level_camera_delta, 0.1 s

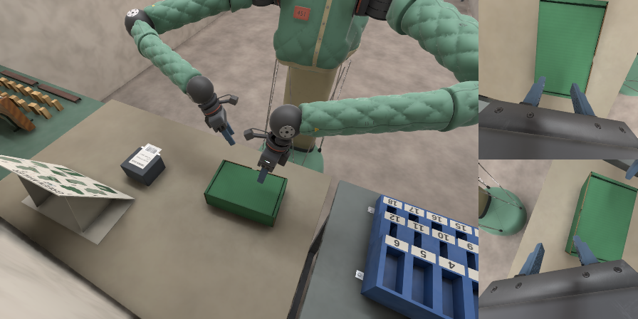R -52 619 617, 43 89 -15, 9 -20 -98, 58. L 60 604 435, -22 97 -6, 45 16 88, 50. Base. Camera 781, -3 77 63, 100 3 0

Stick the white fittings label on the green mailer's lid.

R485500509495494483500 L477500478505493484500 B500500500
